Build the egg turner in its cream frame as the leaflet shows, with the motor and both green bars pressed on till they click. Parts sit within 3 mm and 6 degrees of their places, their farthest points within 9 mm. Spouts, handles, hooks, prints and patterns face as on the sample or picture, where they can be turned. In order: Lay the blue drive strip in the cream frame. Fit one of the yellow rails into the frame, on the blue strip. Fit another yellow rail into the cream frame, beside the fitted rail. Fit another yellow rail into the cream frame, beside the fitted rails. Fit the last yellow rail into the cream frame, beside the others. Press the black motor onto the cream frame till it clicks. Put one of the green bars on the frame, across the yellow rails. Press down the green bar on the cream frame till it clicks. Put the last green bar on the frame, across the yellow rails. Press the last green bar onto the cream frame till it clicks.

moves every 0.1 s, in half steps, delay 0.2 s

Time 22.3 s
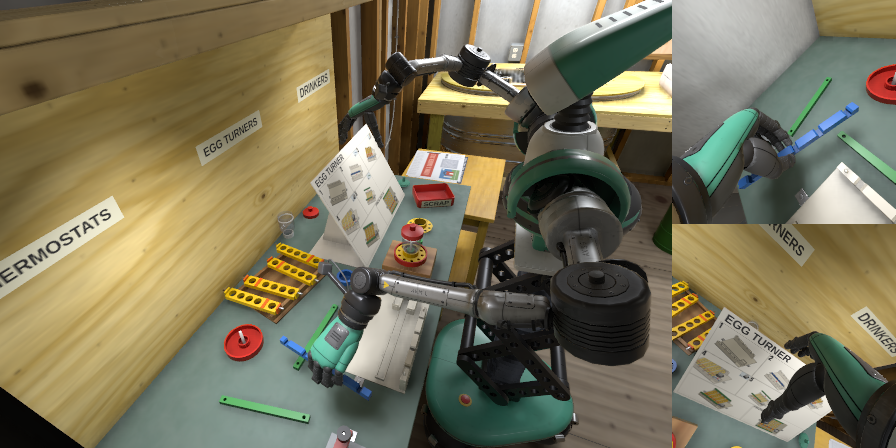C537 R507597480500600500409500542096t515488623i521606624m504606625r487607622l472604602e594563526 L480660346492599508572500569010t516468624i521442625m504444625r487445621l472447609e568584313

L569500555500568500500
L569500555502568501500
L567498554502568501500
L567498554500568500500e529456514
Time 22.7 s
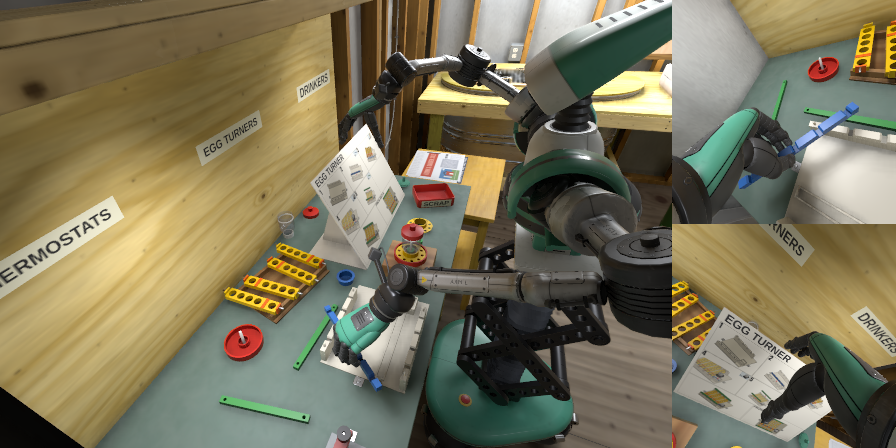C537 R507597480500600500409500542096t515488623i521606624m504606625r487607622l472604602e594563526 L494659357496599510596501529010t516468624i521442625m504444625r487445621l472447609e579571313

L565502553500568500500t499495499r500499500e513454519
L561508549503564499500
L551520542503552499500
L540534532500540500500
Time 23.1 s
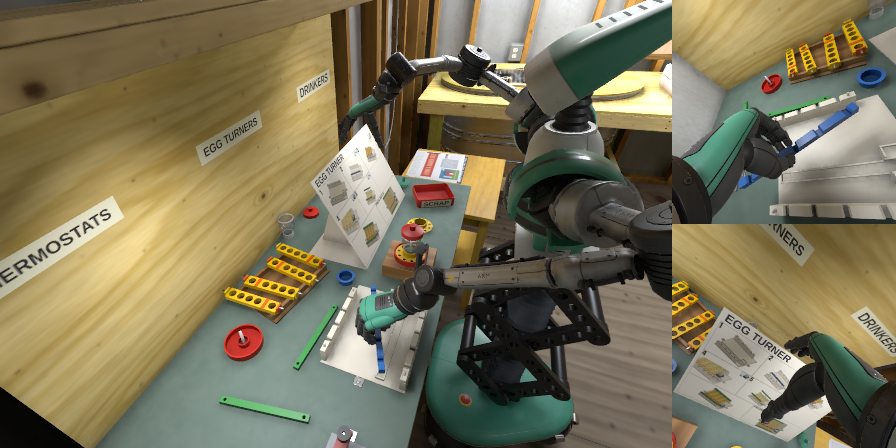C537 R507597480500600500409500542096t515488623i521606624m504606625r487607622l472604602e594563526 L508659368501599510598501480010t516468624i521442625m504444625r487445621l472447609e585562315

L524544520500524500500
L512546508501512498500
L505538503
L502526501500502500500
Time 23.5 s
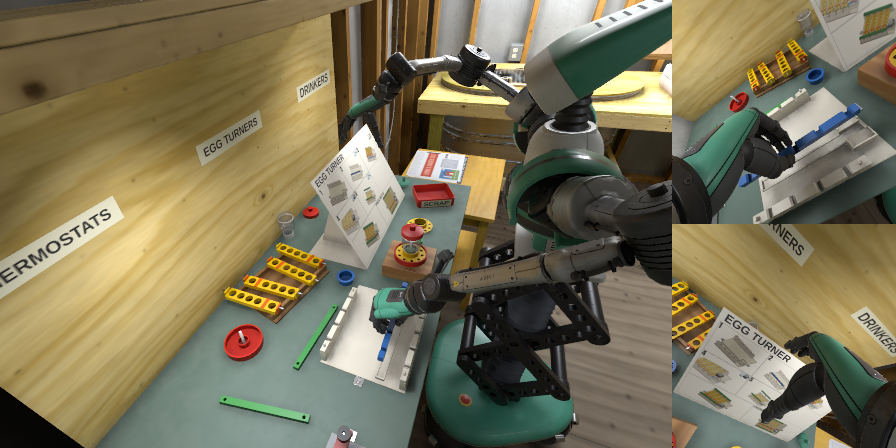C537 R507597480500600500409500542096t515488623i521606624m504606625r487607622l472604602e594563526 L517665375505599510588501452010t515468625i521442625m504444625r487444621l472447609e581560317

L500512500
hold
hold
hold
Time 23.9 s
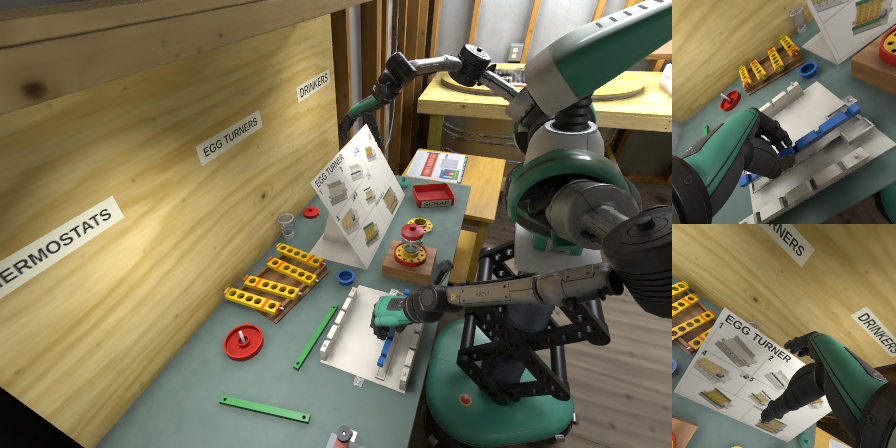C537 R507597480499600500409500542096t515488623i521606624m504606625r487607622l472604602e594563526 L517671375505599510587501450010t515468625i521442625m504444625r487444621l472447609e579566314

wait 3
L500500500
L500504500501500498500
L502508501
L502510501503498499500
L501510498503498499500
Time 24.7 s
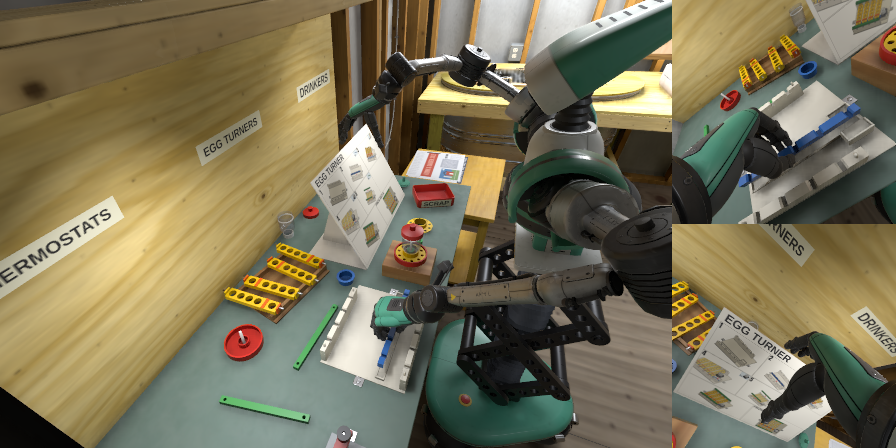C537 R507597480499600500409500542096t515488623i521606624m504606625r487607622l472604602e594563526 L517671375506599510587500450010t515468625i521442625m504444625r487444621l472447609e579567314

L501510498
L500510500
L500510500
L502510501
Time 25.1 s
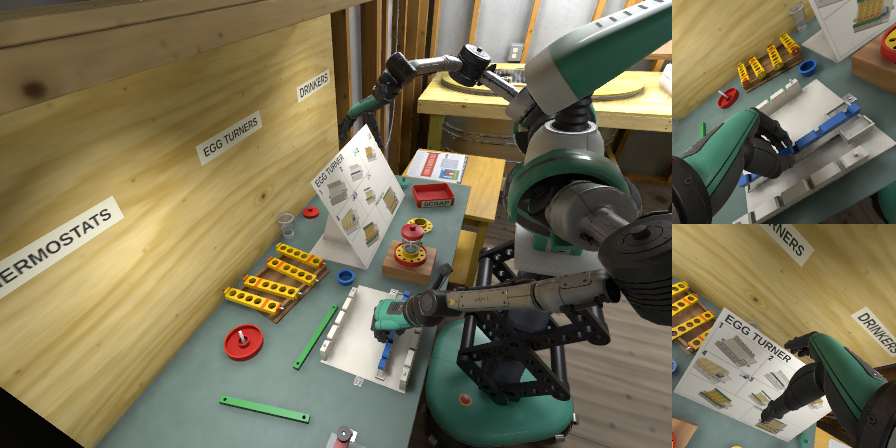C537 R507597480499600500409500542096t515488623i521606624m504606625r487607622l472604602e594563526 L518674375506599512587500451010t515468625i521442625m504444625r487444621l472447609e579569314

L502510501
L502512501
L500510500
L500510500
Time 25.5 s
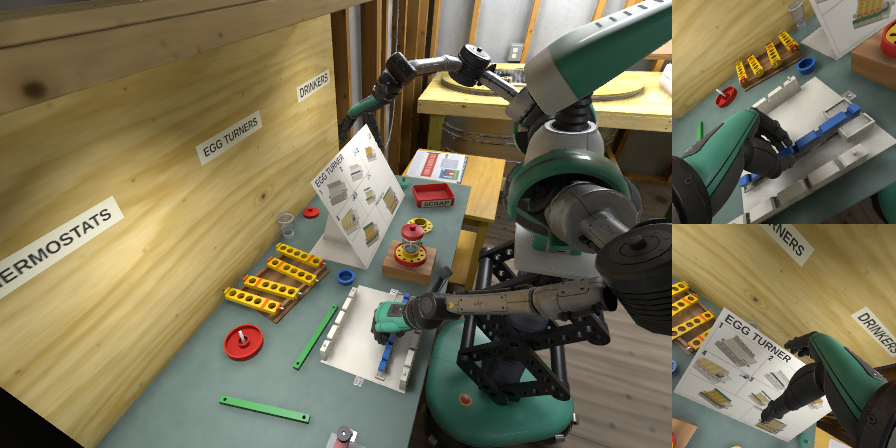C537 R507597480499600500409500542096t515488623i521606624m504606625r487607622l472604602e594563526 L518676375506599512587500451010t515468625i521442625m504444625r487444621l472447609e578572313

L500510500
L500508500
L501506498
hold
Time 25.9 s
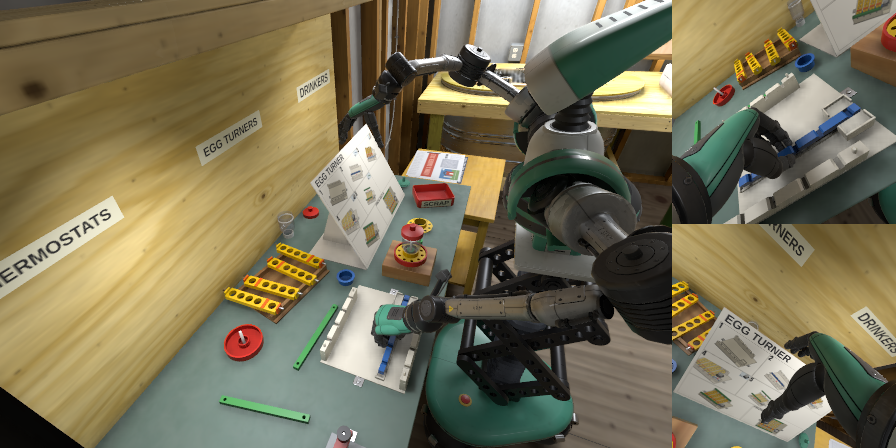C537 R507597480499600500409500542096t515488623i521606624m504606625r487607622l472604602e594563526 L518678376506599512587500451010t515468625i521442625m504444625r487444621l472447609e578574312

L500498500
hold
L500500500
hold
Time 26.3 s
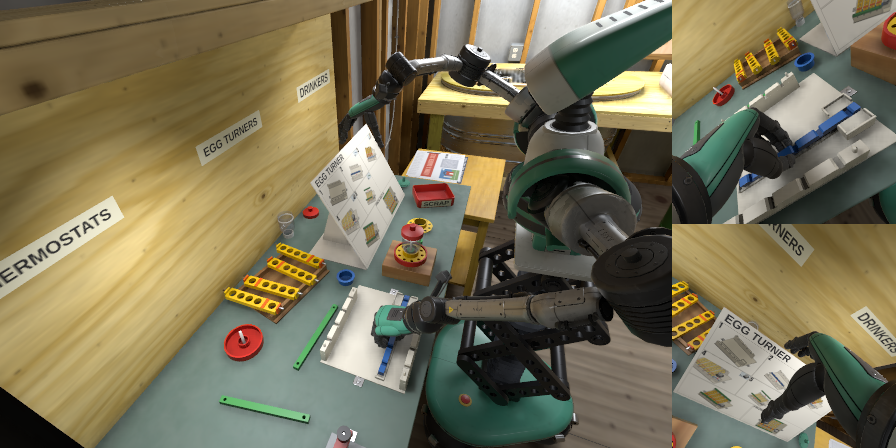C537 R507597480499600500409500542096t515488623i521606624m504606625r487607622l472604602e594563526 L518679376506599512587501451010t515468625i521442625m504444625r487444621l472447609e578575312

hold
hold
L500494500
L500486500
L500478500
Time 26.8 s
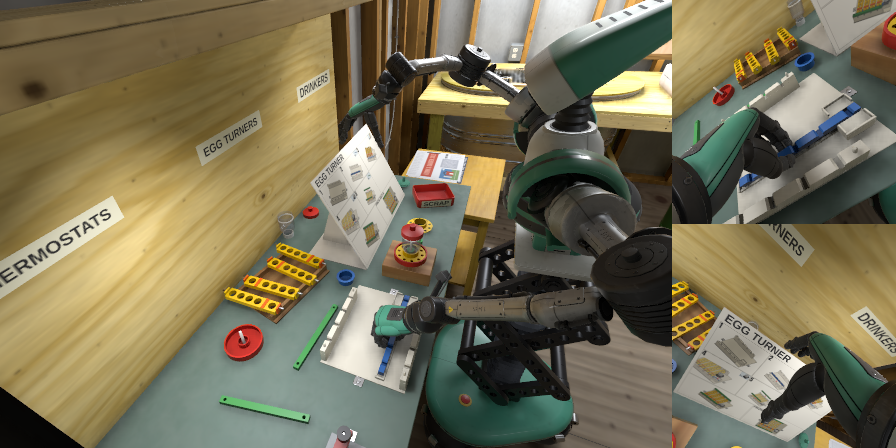C537 R507597480499600500409500542096t515488623i521606624m504606625r487607622l472604602e594563526 L518679376506599512587500451010t515468625i521442625m504444625r487444621l472447609e578575312

L500474500
L502476501
L502480501
L499488502
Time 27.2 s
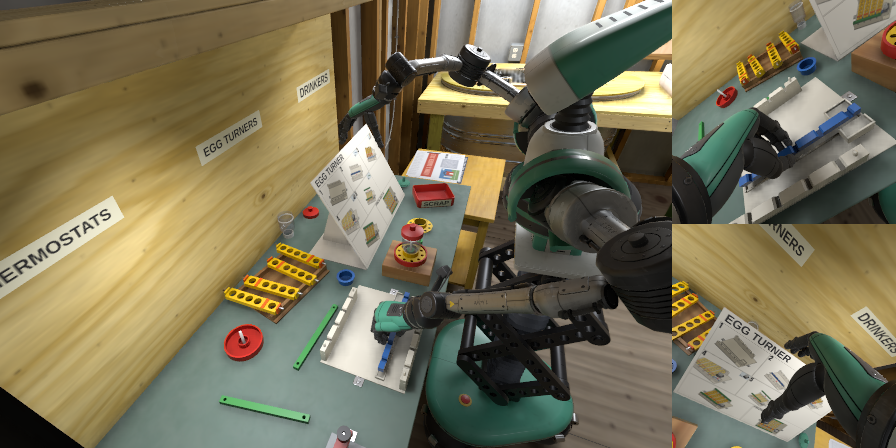C537 R507597480499600500409500542096t515488623i521606624m504606625r487607622l472604602e594563526 L518674375506599512587500451010t515468625i521442625m504444625r487444621l472447609e579570313

hold
hold
hold
hold
L501500498
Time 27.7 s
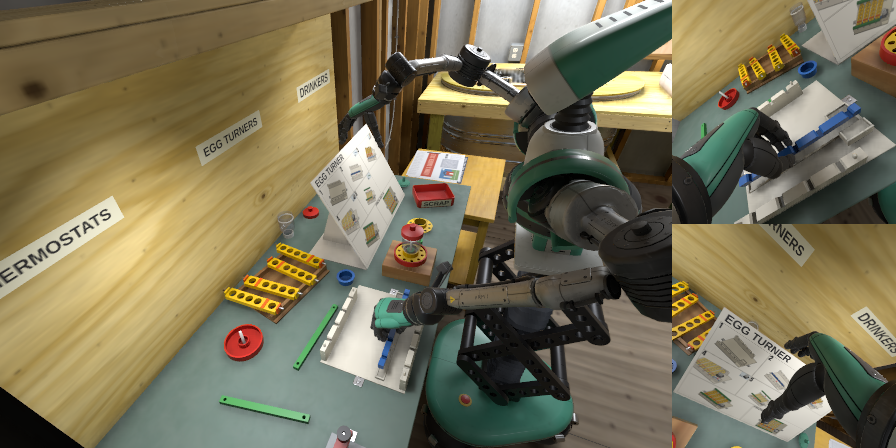C537 R507597480499600500409500542096t515488623i521606624m504606625r487607622l472604602e594563526 L518672376506599512587500451010t515468625i521442625m504444625r487444621l472447609e579568314

L499502497
L498504495
L498506495497500501500
L500508496
L500510500
L500512500
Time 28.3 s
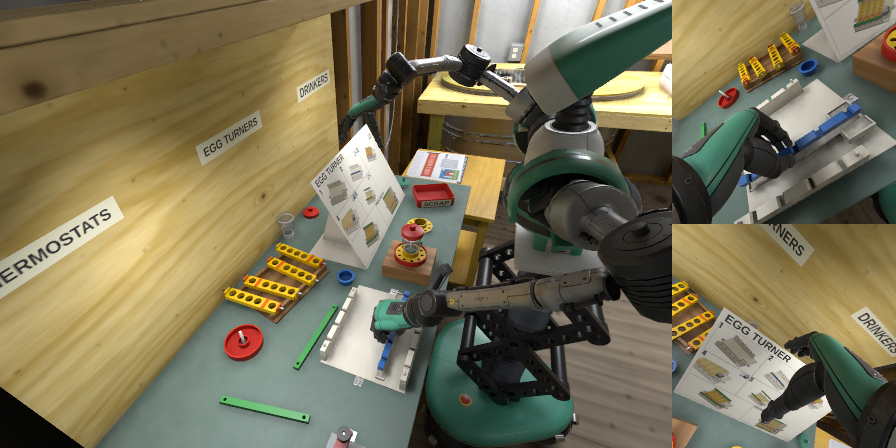C537 R507597480499600500409500542096t515488623i521606624m504606625r487607622l472604602e594563526 L517673375506599511587500451010t515468625i521442625m504444625r487444621l472447609e579568314

L500512500
L500510500
L502510501
L500510500
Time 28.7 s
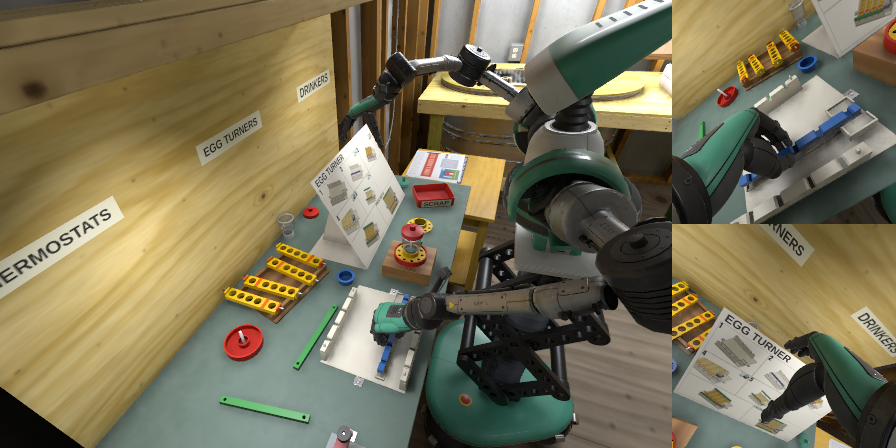C537 R507597480499600500409500542096t515488623i521606624m504606625r487607622l472604602e594563526 L517676375506599511587500451010t515468625i521442625m504444625r487444621l472447609e578571313

L500512500
L500510500
L500508500
hold
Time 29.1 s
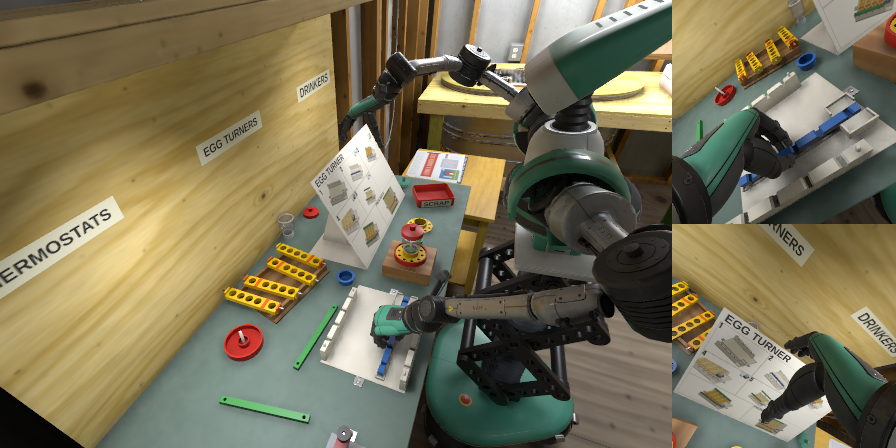C537 R507597480499600500409500542096t515488623i521606624m504606625r487607622l472604602e594563526 L517678375506599511587500451010t515468625i521442625m504444625r487444621l472447609e578574312

L500498500
hold
hold
hold
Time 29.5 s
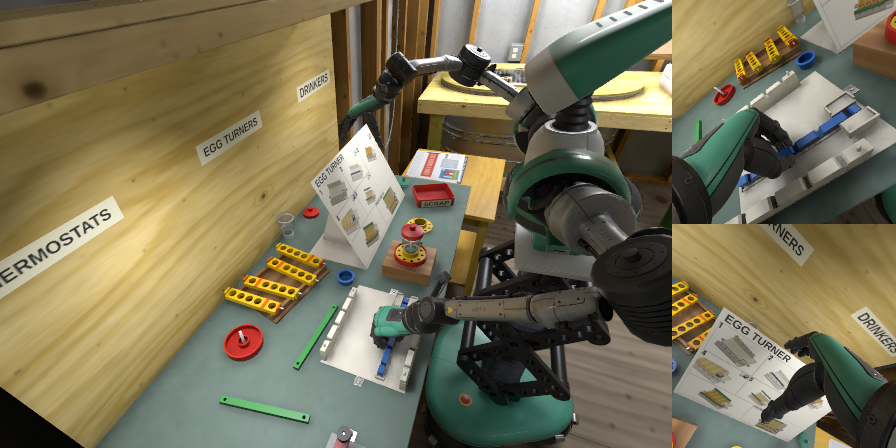C537 R507597480499600500409500542096t515488623i521606624m504606625r487607622l472604602e594563526 L517679375506599511587500451010t515468625i521443625m504444625r487444621l472447609e578574312

hold
hold
L500504500
L500506500t500495499i500501500
Lt500498500m500501500
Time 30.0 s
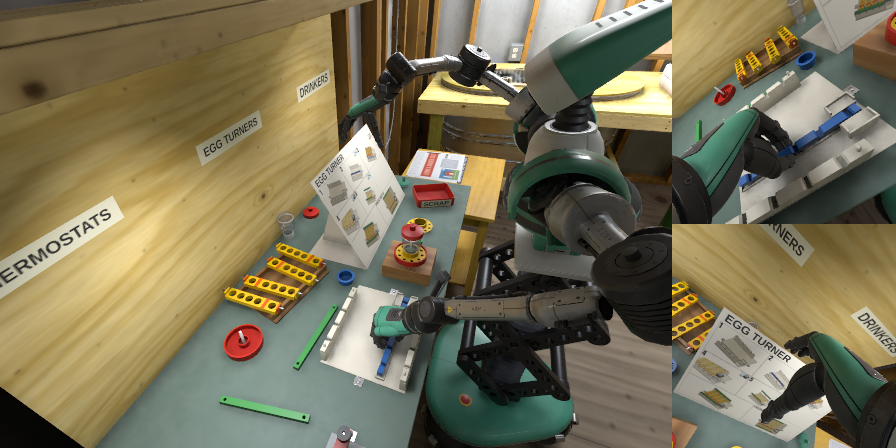C537 R507597480499600500409500542096t515488623i521606624m504606625r487607622l472604602e594563526 L517679375506599511587500451010t515468625i521443625m504444625r487444621l472447609e578574312

Lt500501500i500499500m500499500r500499500l500499500
Li500498500m500498501r500498500l500498500
Lt500501500i500497500m500497501r500497500l500497500
Lt500502500i500497500m500496501r500497500l500497500
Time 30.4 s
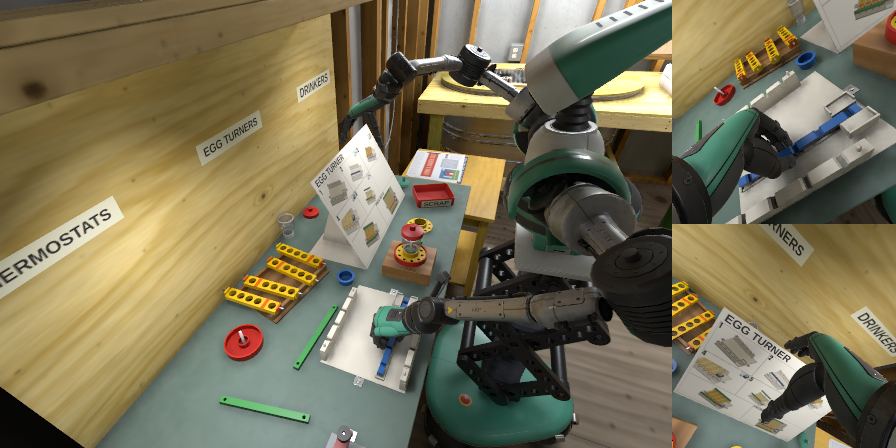C537 R507597480499600500409500542096t515488623i521606624m504606625r487607622l472604602e594563526 L517679375505599511587501451012t515470625i521442625m504444624r487444621l472447609e578575312

Lt500504499i500496500m500493501r500496500l500496500
Lm500492501
Lt500502500m500492502r500497500l500497500
Lt500499500i500499500r500496500l500493500
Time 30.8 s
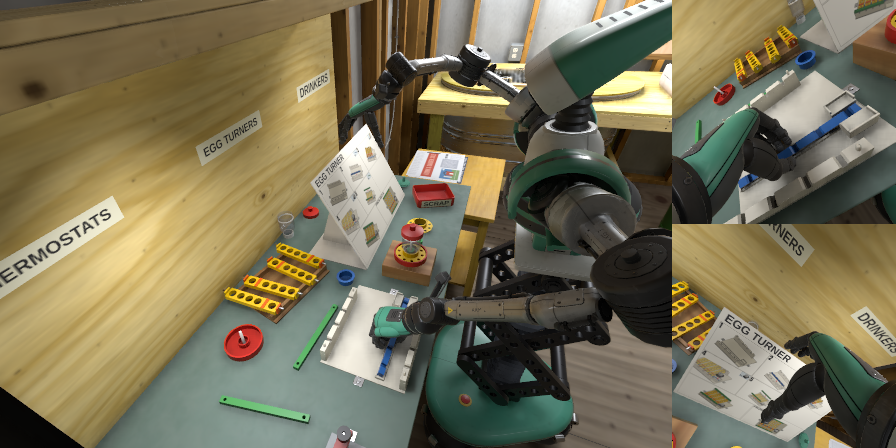C537 R507597480499600500409500542096t515488623i521606624m504606625r487607622l472604602e594563526 L517679375506599510587500451019t515473625i521438625m504440625r487440621l472443609e578575312

Lt500497500i500499500m500499500l500493500
Ll500493500
hold
hold
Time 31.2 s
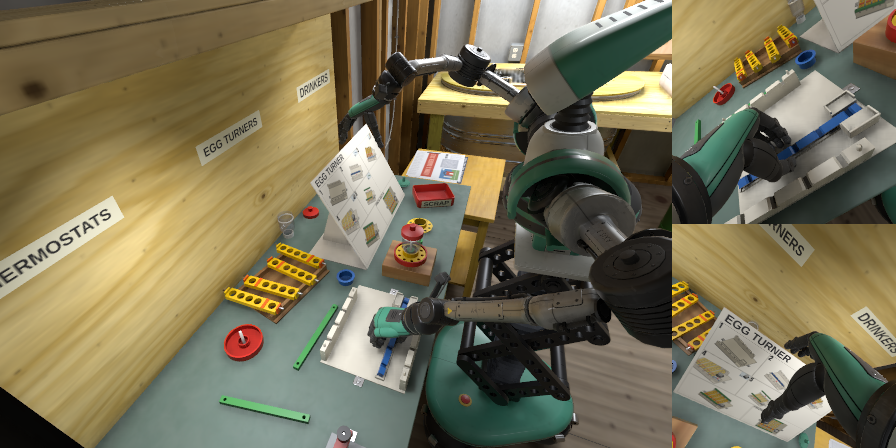C537 R507597480499600500409500542096t515488623i521606624m504606625r487607622l472604602e594563526 L517679375506599511587500451021t515472624i521436625m504435625r487436621l472435609e578575312

L503500499t500497500i500501500m500501500r500502500l501502500
Lt501495499i500502500r500506500l501506500
L503498499t500495500i500504500m500505500r500504500
Lt500496500i500504500m500505500r500504500l500506500
L502500501i500505500m500505500r500504500l500506500
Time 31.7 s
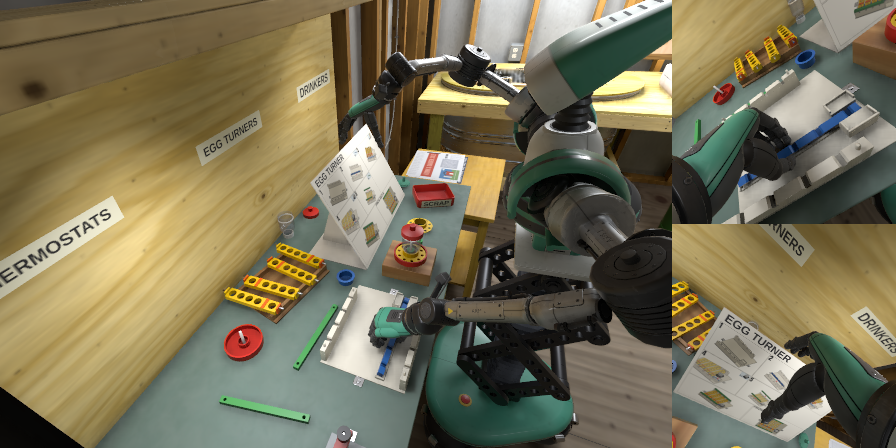C537 R507597480499600500409500542096t515488623i521606624m504606625r487607622l472604602e594563526 L517680375506599511587500451018t515469624i521437625m504436625r487437621l473435609e578575312

Lt500501500i499500500m500505500r500504500l500506500
Lt500498499i500501499m500501499r500504500l500503500
Lt500495498i500502499
Lm500500499r501500500
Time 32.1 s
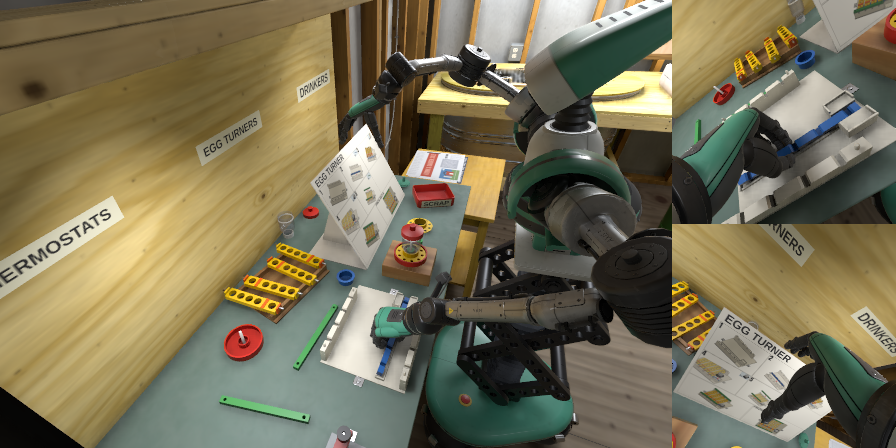C537 R507597480499600500409500542096t515488623i521606624m504606625r487607622l472604602e594563526 L517679375506599511587500451012t515468625i521440626m504441626r487443621l473443610e578575312

Lt500495499r501501500
hold
hold
hold
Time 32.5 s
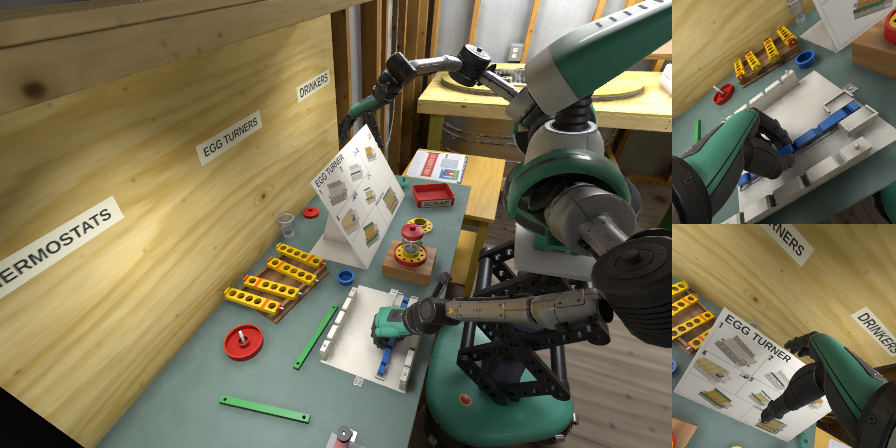C537 R507597480499600500409500542096t515488623i521606624m504606625r487607622l472604602e594563526 L517679375506599511587500451011t515466624i521440625m504441625r488443622l473444610e578575312

L501498498
hold
L501498498
L503500499
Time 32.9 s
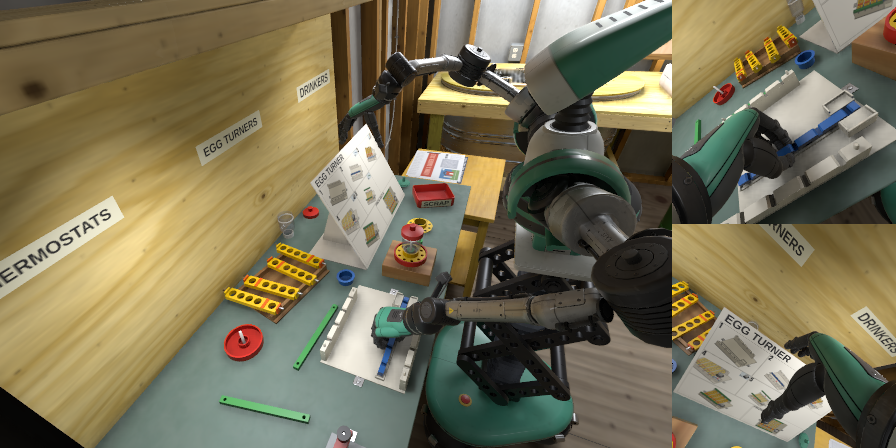C537 R507597480499600500409500542096t515488623i521606624m504606625r487607622l472604602e594563526 L518679375506599511587500451011t515466624i521440625m504440625r488443622l473444610e578575312

hold
hold
L503498499
L503496499t500497499r500503499
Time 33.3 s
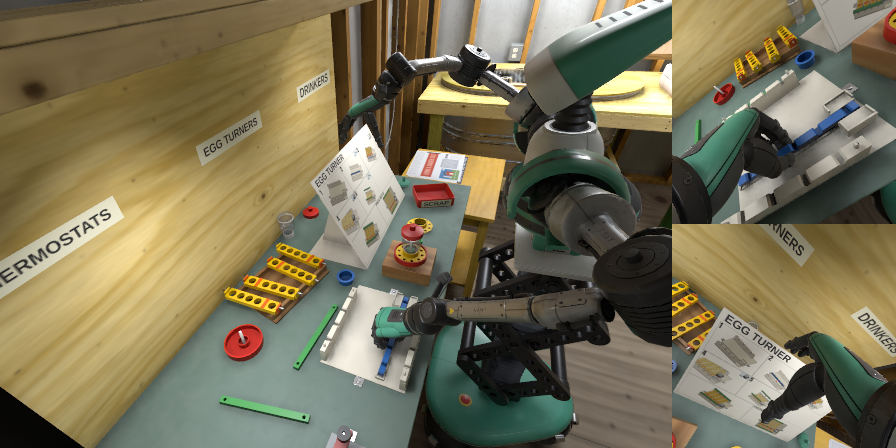C537 R507597480500600500409500542096t515488623i521606624m504606625r487607622l472604602e594563526 L518679374506599511587500451011t515466624i521440625m504440625r488443622l473444610e578575312

hold
hold
hold
L501500498
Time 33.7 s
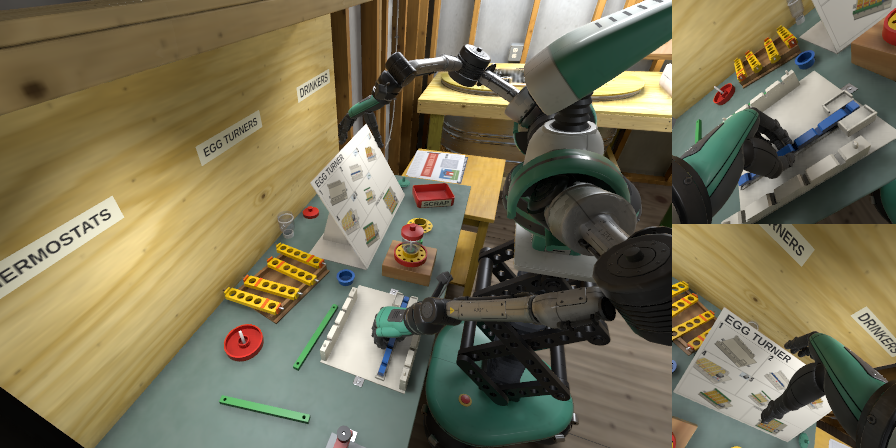C537 R507597480500600500409500542096t515488623i521606624m504606625r487607622l472604602e594563526 L518679374506599511587500451011t515466624i521440625m504440625r487443622l473444610e579574312

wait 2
Lt500498500i500501500m500501500r500501500
L500500500t500500501i500501500m500501500r500500501
Lt500501500i500499500m500499500r500499500l500499500
Lt500502500i500498500m500498500r500498499l500498500
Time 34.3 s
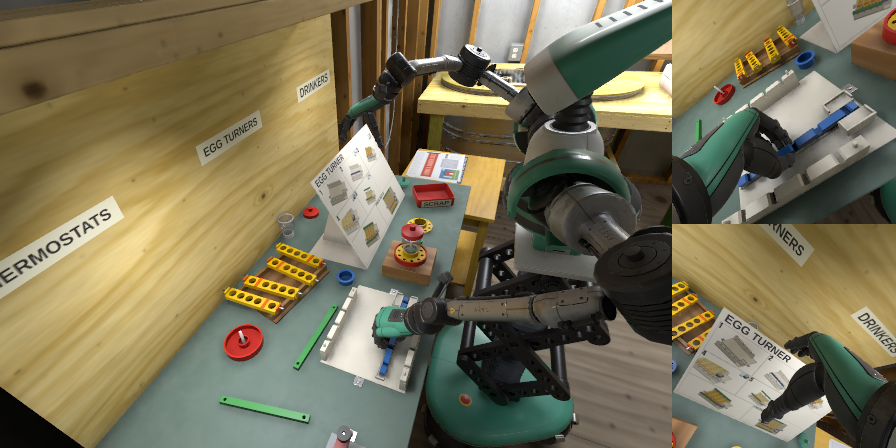C537 R507597480499600500409500542096t515488623i521606624m504606625r487607622l472604602e594563526 L518679374506599511587500451012t515466624i521440625m504439626r487444622l473444610e579574312

L500500500l500498500
Ll500498500
Li500499500m500499500r500496500l500496500
Lr500494500l500494500
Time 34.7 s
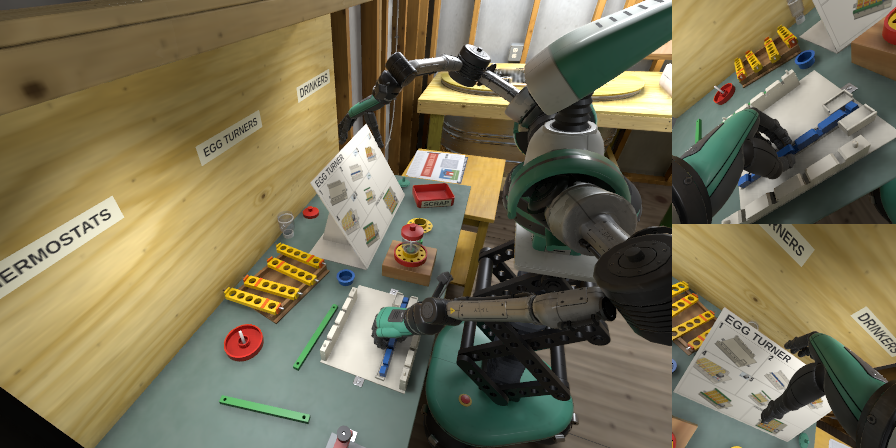C537 R507597480499600500409500542096t515488623i521606624m504606625r487607622l472604602e594563526 L518679374506599511587500451016t515468624i521438626m504437626r487442622l473442610e579574312

L500498500t500501500r500495500l500493500
L497494501
Lt500494500i500506500m500506500r500505500l500506500
L499496502t500494500l500506500
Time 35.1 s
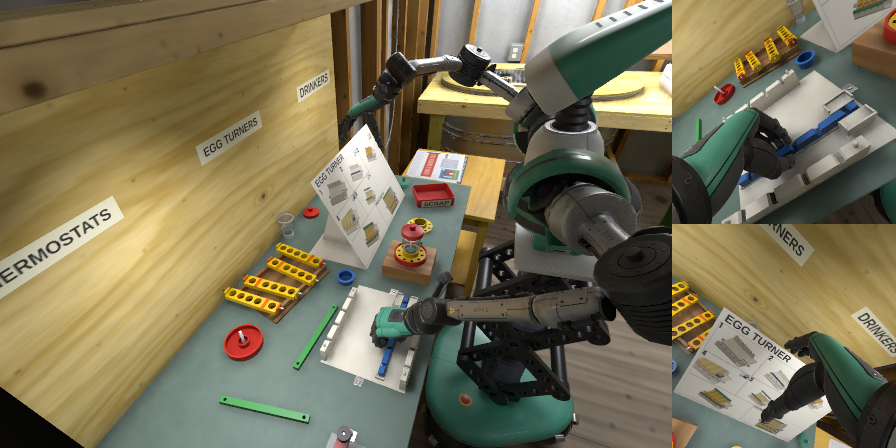C537 R507597480499600500409500542096t515488623i521606624m504606625r487607622l472604602e594563526 L518679374506599511587500451017t515469624i521437626m504437626r487436622l472436610e579574312

Li500506500m500506500r500506500l500506500
Lt500498499i499503499m500502499r500506500l500506499
L500500500t500494498i499505498r500506500
Lt501492497
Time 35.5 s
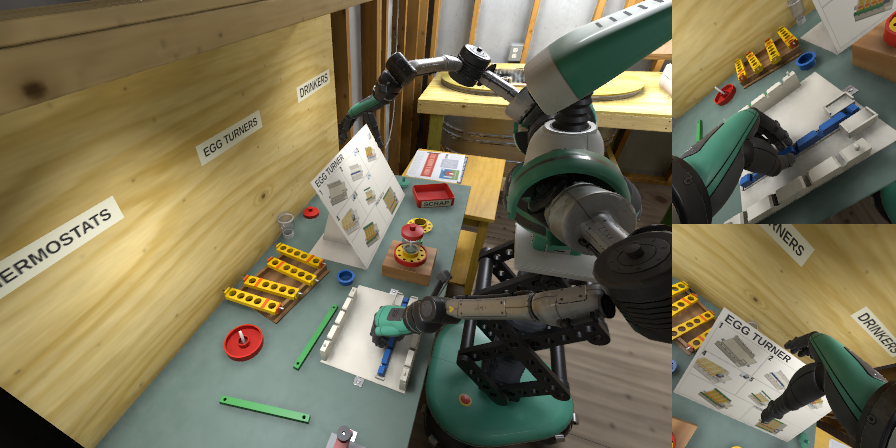C537 R507597480499600500409500542096t515488623i521606624m504606625r487607622l472604602e594563526 L517678375506599511587500451010t515466625i522441626m504441626r487441622l472441610e578573312

Lm500502499r500502499
Lt501493498r501502499
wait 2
L501500498502500505500
L503500499505500509500
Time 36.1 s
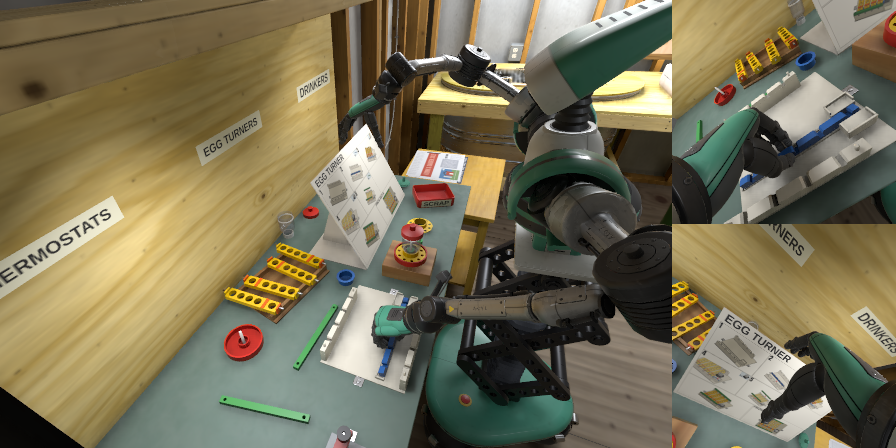C537 R507597480499600500409500542096t515488623i521606624m504606625r487607622l472604602e594563526 L517678375506599511587500451010t515466624i521442626m504442625r488445622l472446609e578573312

L504500497506500512500
L504502497504502511500
L503502499504502511500
L502502501505500509500
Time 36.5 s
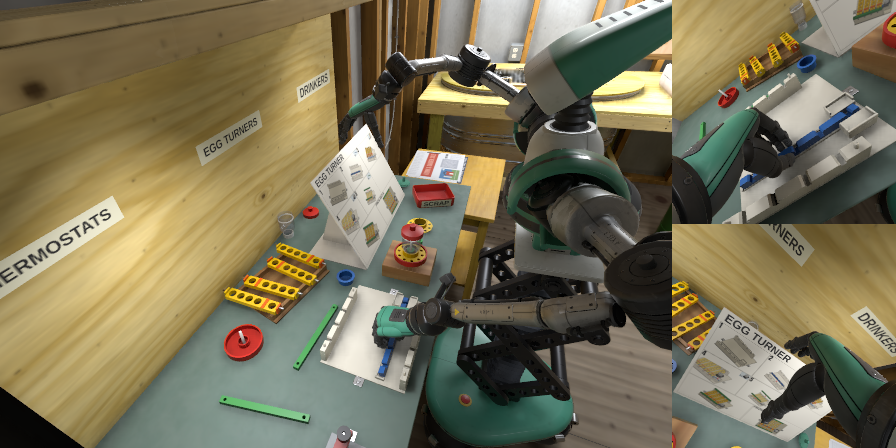C537 R507597480500600500409500542096t515488623i521606624m504606625r487607622l472604602e594563526 L517678374500599513587506451010t515466624i521442626m504442625r488445622l472446609e583577310

L503502499506500510500
L503502499506500510500
hold
L502502501501500503500
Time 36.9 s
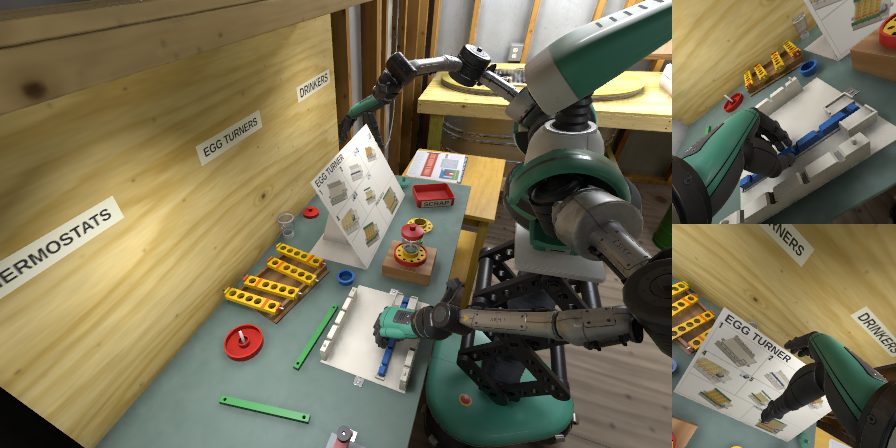C537 R507597480499600500409500542096t515488623i521606624m504606625r487607622l472604602e594563526 L517678374493598517586514450009t515466624i521441626m504442625r488445622l472446609e588582308

Lt499493498m500501500
hold
hold
L500502500
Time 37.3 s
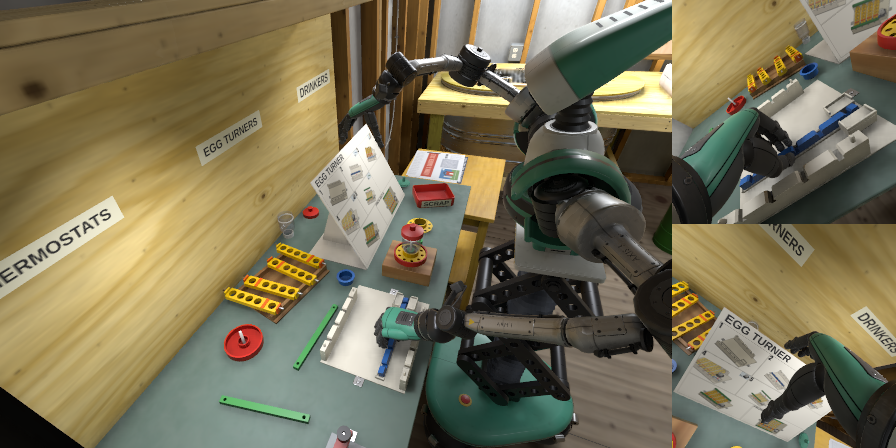C537 R507597480499600500409500542096t515488623i521606624m504606625r487607622l472604602e594563526 L517678374490598518585518451009t515466624i521442626m504442626r488444622l472446609e591584308

hold
hold
L497502501
hold
Lt500494499i500502500m500502499
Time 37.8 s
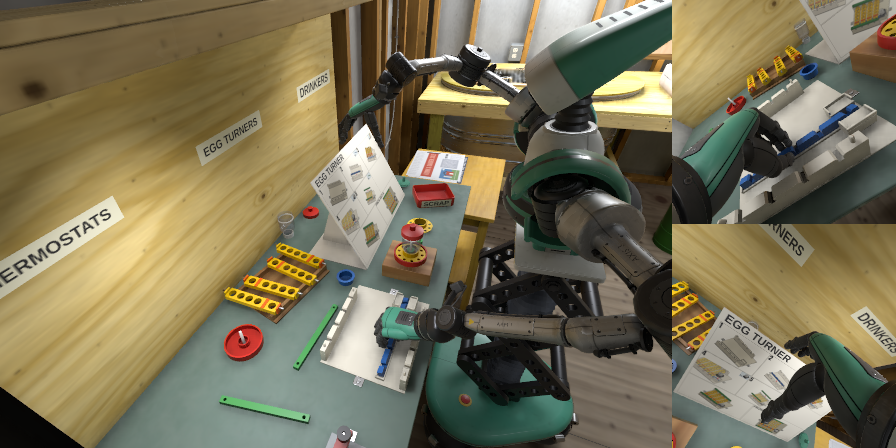C537 R507597480499600500409500542096t515488623i521606624m504606625r487607622l472604602e594563526 L517678375490598518585518451008t515465624i521442625m504441626r488444622l472446609e591584308

hold
hold
L500502500
hold
L500500500
hold
hold
hold
L500500500
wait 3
Lt501494498
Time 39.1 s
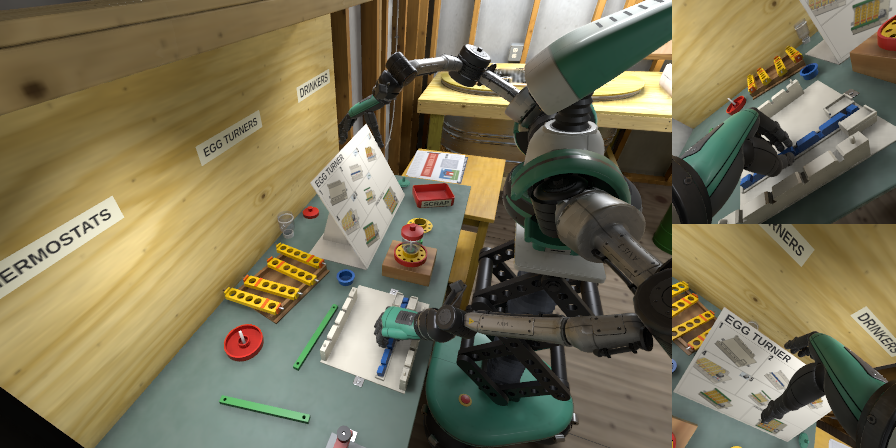C537 R507597480499600500409500542096t515488623i521606624m504606625r487607622l472604602e594563526 L517678375490598518585518451008t515465625i521443626m504442626r488445622l472446609e591584308

Lt500497500i500501500m500501500r500501500
L497502501t500501500i500499500m500499500r500499500
Ll500499500
Lt500502500i500498500m500498500r500498500l500498500
Lt500502500i500497500m500497500r500497500l500497500
Lt500503500i500496500m500496500r500496500l500496500
Lt500504500i500494500r500492500l500493500
Li500496500r500494500l500492500
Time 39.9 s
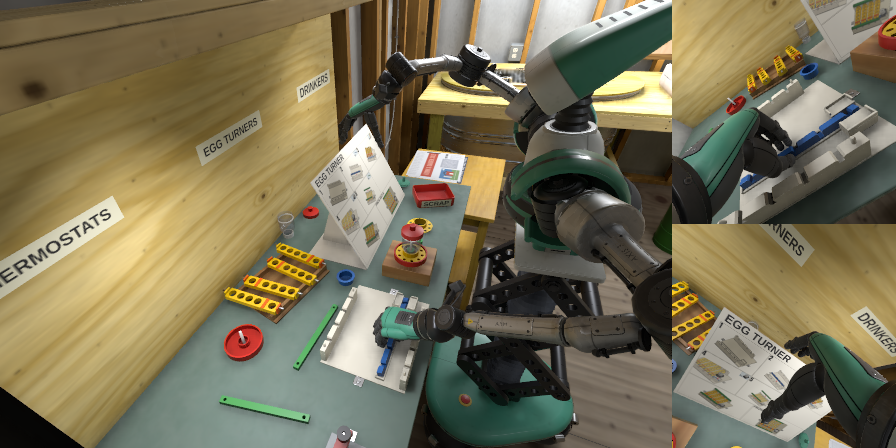C537 R507597480499600500409500542096t515488623i521606624m504606625r487607622l472604602e594563526 L517678375490598518585518451013t515468625i521440626m504439626r488443622l472443609e591584308

Lt500500499i500499500
hold
hold
hold
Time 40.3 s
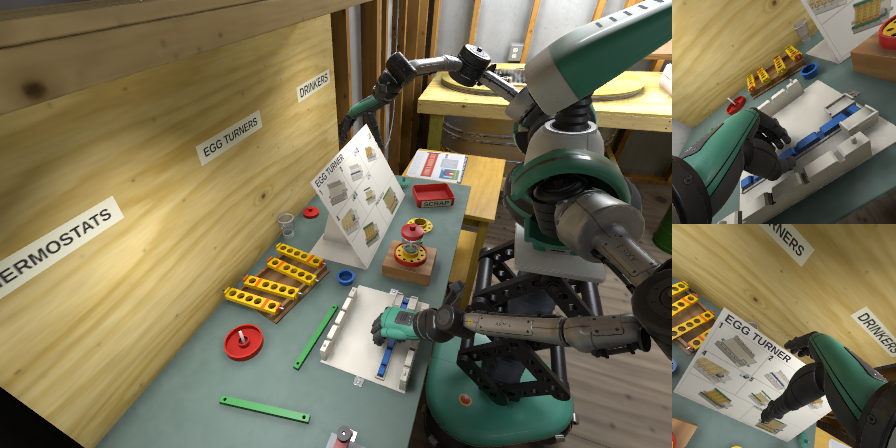C537 R507597480499600500409500542096t515488623i521606624m504606625r487607622l472604602e594563526 L517678375490598518585518451018t515470624i521437626m504437626r488436622l472435609e591584308

hold
L502494501
L502484501
L500472500
L498460499
L500446500
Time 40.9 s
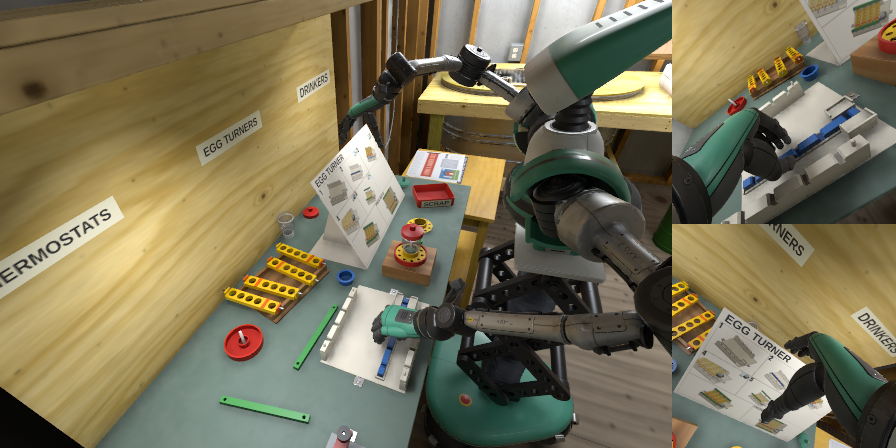C537 R507597480499600500409500542096t515488623i521606624m504606625r487607622l472604602e594563526 L517676375490598518585518451018t515470624i521437626m504437626r488436622l472435609e591583308

L500440500
L500444500
L498452499
L500466500
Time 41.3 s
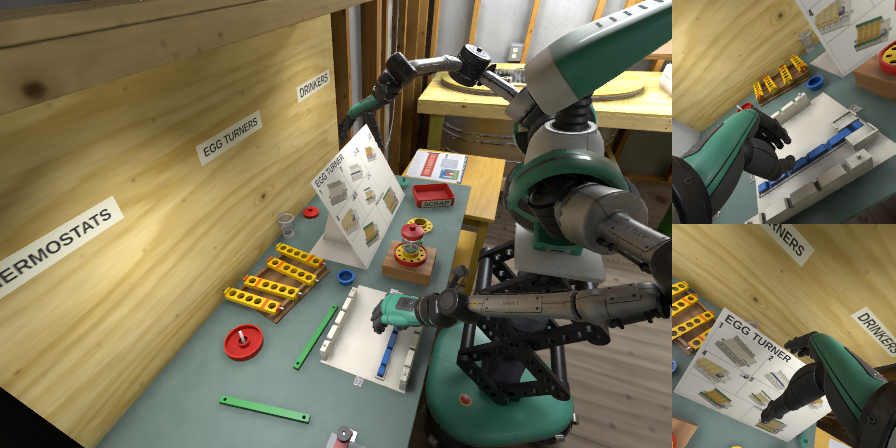C537 R507597480499600500409500542096t515488623i521606624m504606625r487607622l472604602e594563526 L517665375490598518585518450018t515470624i521437626m504437626r488436622l472435609e593572310

L500478500
L500490500
L500496500
hold
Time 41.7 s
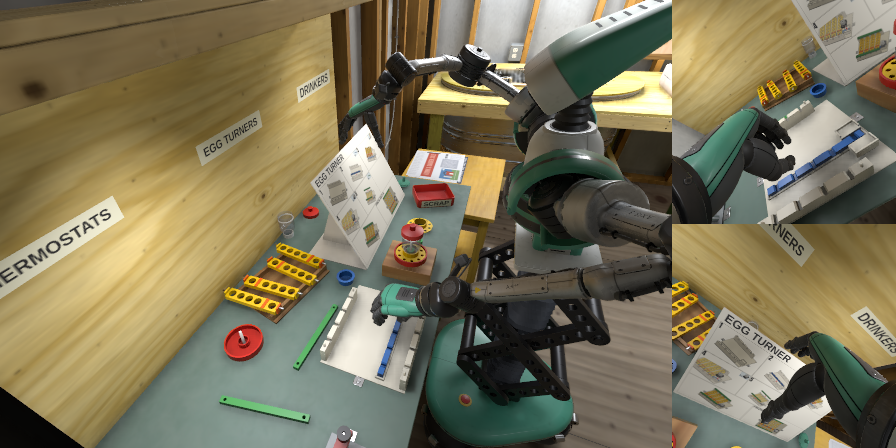C537 R507597480499600500409500542096t515488623i521606624m504606625r487607622l472604602e594563526 L517659375490598518585517450018t515470624i521437626m504437626r488436622l472435609e594563314

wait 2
Lt500504501i500494501m501503497r500501499
Lt500517503i498480503m501515485r500511493l502505499
Lt501528502i496469501m502520467r502523474l506520487
Lt501536498i495466496m502514461r502523455l507525471
Lt500527496i496477495m501504467r502510456l505519461
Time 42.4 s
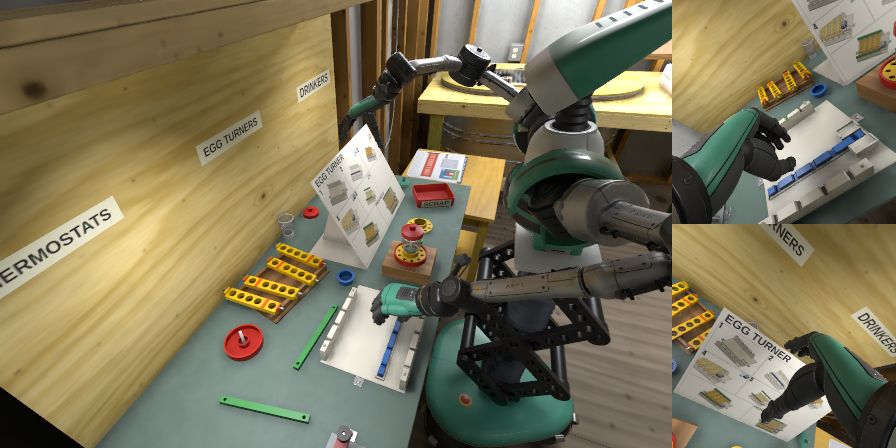C537 R507597480499600500409500542096t515488623i521606624m504606625r487607622l472604602e594563526 L517659375490598518585518450024t514475625i521429628m504443621r488440620l472436609e594563314

Lr500500473l501507469
Lm500500492r500499492l500500481
Lr500500498
Lt500495502i500502501r500500498l500499495
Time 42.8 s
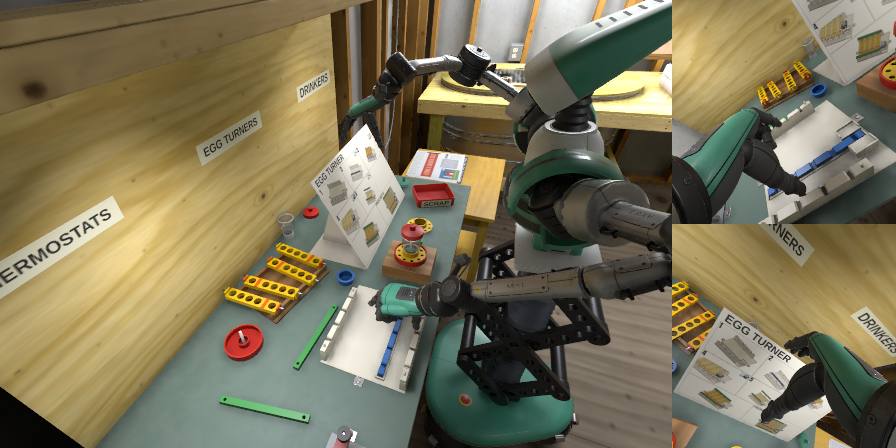C537 R507597480499600500409500542096t515488623i521606624m504606625r487607622l472604602e594563526 L517659375490598518585518450070t515510623i515395624m506456577r490460570l479462569e594563314

L493500506t500487502i500507502l500500498
L484500515t501484501i500511501
L468500529498498499500t500488500i500512501
L453500544496496498500t500492499i500512500
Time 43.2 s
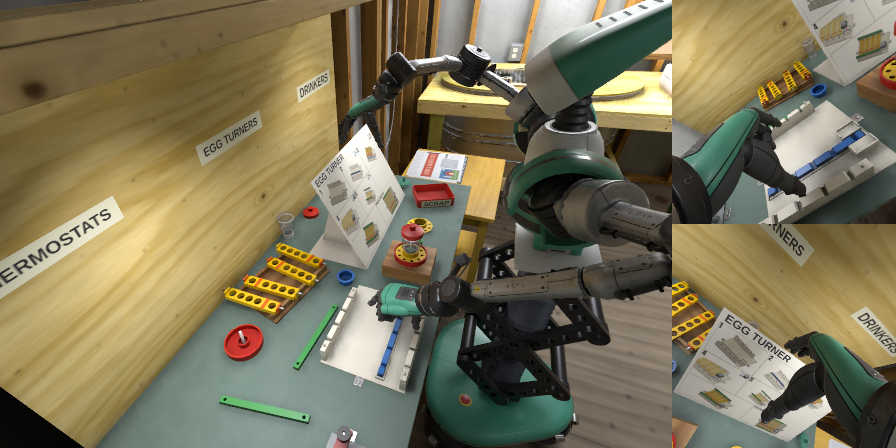C537 R507597480499600500409500542096t515488623i521606624m504606625r487607622l472604602e594563526 L517659375490598518585518450065t515507624i515397625m506457575r490460567l479461560e593563314

L437500559495496497500i500505500
L427498569493496497500i500505500
L420498575493496497500t500496500m500500499
L417498576495496497500t500499500i500501500
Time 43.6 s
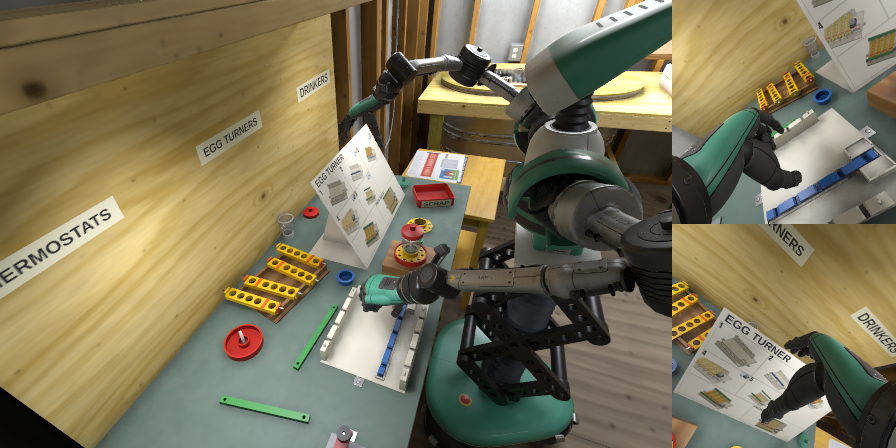C537 R507597480499600500409500542096t515488623i521606624m504606625r487607622l472604602e594563526 L508659383491598515586515451044t515493624i515412625m506457575r490460566l478461560e581567314

L415498566495494497500i500502500
L411498553495494497500
L404500539495496497500m500500501
L399500527496496498500
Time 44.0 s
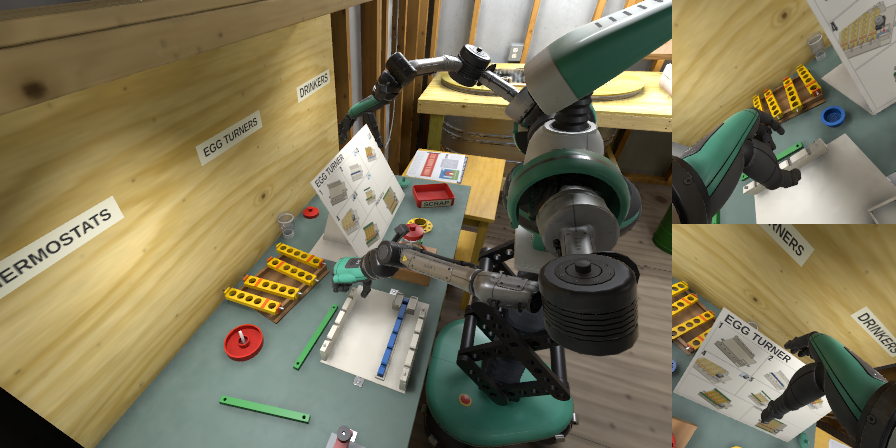C537 R507597480499600500409500542096t515488623i521606624m504606625r487607622l472604602e594563526 L491659398494599510588510454041t515491624i515414625m506457574r490460566l478461560e562587315

L395500516496496500500
L392500508494498499500
L391500506494498499500e443542579
L389498505494496499500t500502500i500499500
